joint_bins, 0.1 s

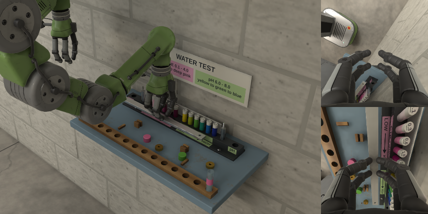R joints -5 19 19 70 129 137 133, 570 -158 65, 0 0 -100, 100 0 0, 7, tips 18 -11 144, 18 11 145, -18 12 145, -18 -14 145. L joints 6 -9 69 55 115 154 -41, 510 243 156, 0 0 -100, 87 50 0, 16, tips 18 16 146, 18 -16 147, -18 -16 147, -18 16 147. Torso joints 793. Base. Camera -230 -861 770, 63 56 -54, 66 -75 1

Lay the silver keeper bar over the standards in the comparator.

133 141 126 117 127 129 123 0 128 128 128 128 128 128 128 128 128 128 128 128 128 128 128 128 128 128 128 33 128 128 128 128 128 128 128 128 128 128 128 128 128 128 128 128
